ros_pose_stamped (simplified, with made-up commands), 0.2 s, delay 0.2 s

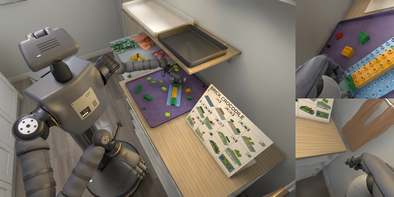R 419 -75 204, 0 0 -100, 99 15 0, 96, tips 15 -12 123, 21 106 124, 4 106 125, -13 107 122, -28 104 102. L 287 648 35, 0 1 -100, -94 -35 0, 14, tips 15 -26 124, 15 -66 125, 7 -45 62, -10 -42 56, -22 -42 51. Base. Camera 676 -266 976, -40 54 -74, 85 53 -7
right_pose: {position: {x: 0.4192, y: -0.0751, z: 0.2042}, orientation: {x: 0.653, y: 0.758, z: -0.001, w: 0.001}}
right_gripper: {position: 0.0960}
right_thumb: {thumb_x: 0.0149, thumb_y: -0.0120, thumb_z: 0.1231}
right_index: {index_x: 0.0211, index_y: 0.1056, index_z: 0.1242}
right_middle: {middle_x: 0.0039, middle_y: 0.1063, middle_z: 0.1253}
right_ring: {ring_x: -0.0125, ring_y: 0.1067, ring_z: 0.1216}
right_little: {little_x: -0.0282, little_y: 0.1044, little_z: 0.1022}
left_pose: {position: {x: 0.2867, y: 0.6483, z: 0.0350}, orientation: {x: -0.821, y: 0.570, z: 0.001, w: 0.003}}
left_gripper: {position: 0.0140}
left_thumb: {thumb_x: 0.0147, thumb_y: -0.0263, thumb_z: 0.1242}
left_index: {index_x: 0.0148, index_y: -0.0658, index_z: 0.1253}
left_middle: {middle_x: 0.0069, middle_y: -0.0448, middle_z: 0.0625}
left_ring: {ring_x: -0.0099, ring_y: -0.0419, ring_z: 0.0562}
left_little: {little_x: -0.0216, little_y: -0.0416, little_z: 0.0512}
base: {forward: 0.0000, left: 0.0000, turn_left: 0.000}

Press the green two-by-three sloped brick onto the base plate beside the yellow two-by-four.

right_pose: {position: {x: 0.4195, y: -0.0750, z: 0.2042}, orientation: {x: 0.653, y: 0.758, z: -0.001, w: 0.001}}
left_pose: {position: {x: 0.2881, y: 0.6489, z: 0.0237}, orientation: {x: -0.821, y: 0.570, z: 0.003, w: -0.003}}
left_gripper: {position: 0.0000}
left_thumb: {thumb_x: 0.0198, thumb_y: -0.0649, thumb_z: 0.1064}
left_index: {index_x: 0.0225, index_y: -0.0280, index_z: 0.1063}
left_middle: {middle_x: 0.0069, middle_y: -0.0448, middle_z: 0.0624}
left_ring: {ring_x: -0.0104, ring_y: -0.0414, ring_z: 0.0567}
left_little: {little_x: -0.0213, little_y: -0.0416, little_z: 0.0511}
